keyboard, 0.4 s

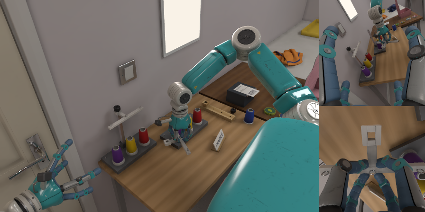R 46 700 759, 0 100 0, 45 0 89, 15, tips 0 -15 122, 17 0 122, 0 14 121, -15 0 122. L -235 496 442, 57 11 82, 79 -33 -51, 126, tips 0 73 123, 73 0 123, 0 -73 123, -73 0 123. Base. Camera 821, -3 58 82, 100 5 0

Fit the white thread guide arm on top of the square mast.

R> d6 r43 w40 e16 x15
